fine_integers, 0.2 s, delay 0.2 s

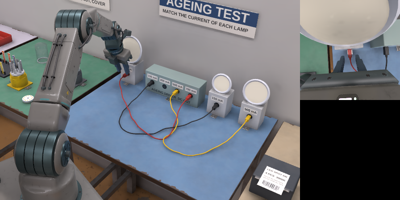R 605 472 83, 33 12 -94, 35 -94 1, 34. Base. Camera -138 -690 843, 51 66 -55, 80 -60 2
60518,47174,8329,-29890,-5340,-5487,3395,0,0,0

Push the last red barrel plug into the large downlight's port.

53846,44762,13265,-29903,-5333,-5488,5994,11,0,1
